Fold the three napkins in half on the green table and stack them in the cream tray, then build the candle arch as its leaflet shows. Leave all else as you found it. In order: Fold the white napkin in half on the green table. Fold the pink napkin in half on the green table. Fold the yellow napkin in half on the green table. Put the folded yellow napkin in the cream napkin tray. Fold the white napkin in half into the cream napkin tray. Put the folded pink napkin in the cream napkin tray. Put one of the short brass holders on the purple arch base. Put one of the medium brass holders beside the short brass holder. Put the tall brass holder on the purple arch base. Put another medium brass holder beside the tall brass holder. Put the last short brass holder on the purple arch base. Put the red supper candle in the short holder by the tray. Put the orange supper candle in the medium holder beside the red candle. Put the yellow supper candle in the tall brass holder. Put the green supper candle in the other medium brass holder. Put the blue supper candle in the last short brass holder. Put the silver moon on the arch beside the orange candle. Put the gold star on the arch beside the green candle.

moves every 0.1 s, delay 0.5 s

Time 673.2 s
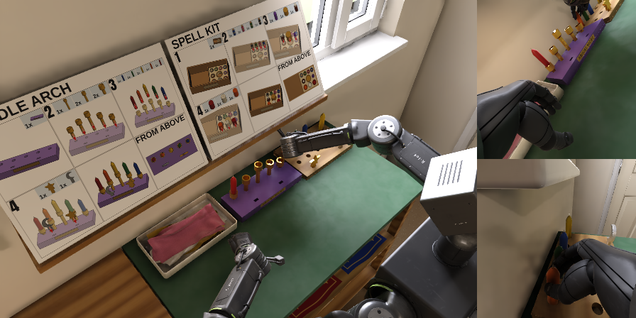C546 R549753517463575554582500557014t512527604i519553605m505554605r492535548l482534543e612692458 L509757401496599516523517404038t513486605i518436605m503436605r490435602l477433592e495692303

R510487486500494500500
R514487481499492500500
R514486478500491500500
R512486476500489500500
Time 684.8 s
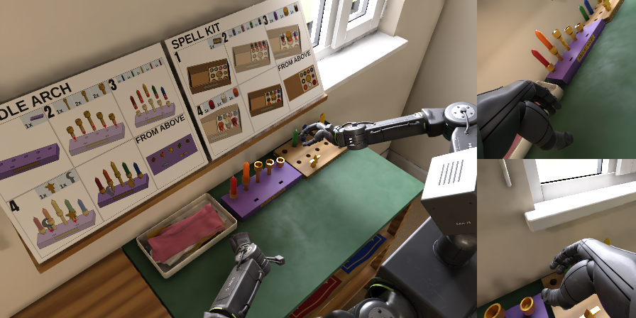C546 R564733500425566503504500600031t513518604i520561605m505562605r492534555l482533550e670688464 L509757401496599516523517404038t513486605i518436605m503436605r490435602l477433592e495692303

R530503531501499503500
R530503530501499503500
R529503530
R527504529500499502500
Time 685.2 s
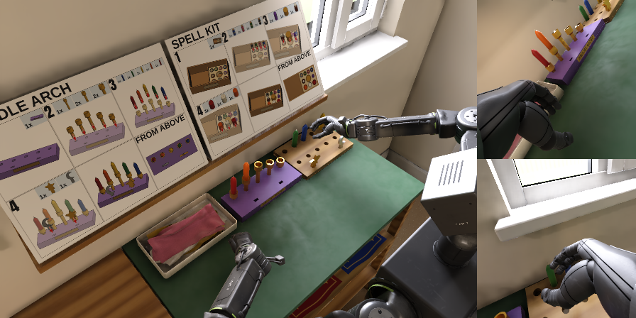C546 R574735511423563501502500600031t513518604i520561605m505562605r492534555l482533550e677690462 L509757401496599516523517404038t513486605i518436605m503436605r490435602l477433592e495692303

R525504528500499502500e498498501
R522506527500498502500e492493503
R519508527500499502500e485489504
R516508527501501501500e489503506
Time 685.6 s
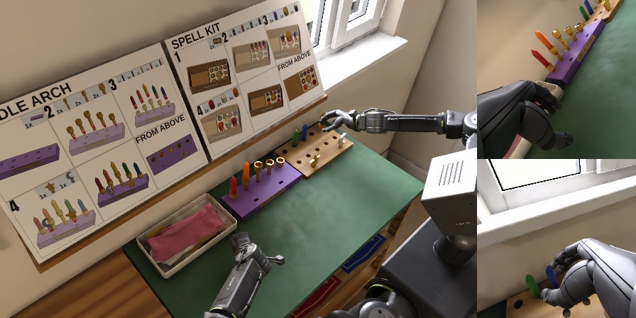C546 R584736521421561500500500600031t513518604i520561605m505562605r492534555l482533550e681691460 L509757401496599516523517404038t513486605i518436605m503436605r490435602l477433592e495692303

R516508528501501501500e496523503
R517510527e499537502 Le499500501
R517511527e494537503
R514512525i500499500m500499500
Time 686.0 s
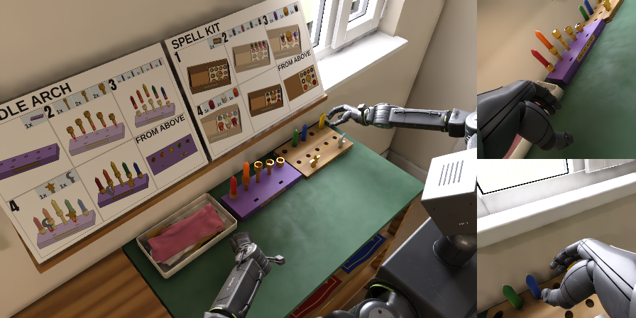C546 R591738529419559498499501600031t513518604i520561605m505562605r492534555l482533550e681690460 L509757401496599516523517404038t513486605i518436605m503436605r490435602l477433592e495692303

R509514523501500501500
R504516520
R500519518t500503500i500498500m500499500
R496520516t500499500i500499500
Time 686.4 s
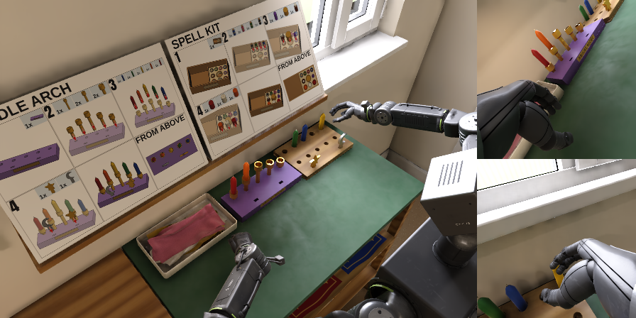C546 R597742540419558499499501600031t513518604i520561605m505562605r492534555l482533550e679697462 L509756401496599516523517404038t513486605i518436605m503436605r490435602l477433592e495692303

R495517511t500500501i500501500
Rt500499500i500501500
hold
R500500499
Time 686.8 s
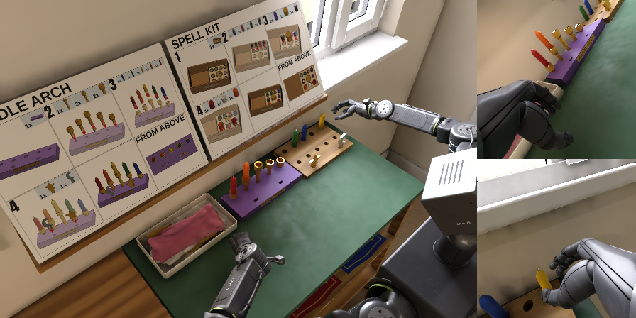C546 R599746547418558498498500600030t513518604i520560605m505561605r492534555l482533550e675704463 L509757401496599516523517404038t513486605i518436605m503436605r490435602l477433592e495692303

hold
hold
R497501499
R494502499
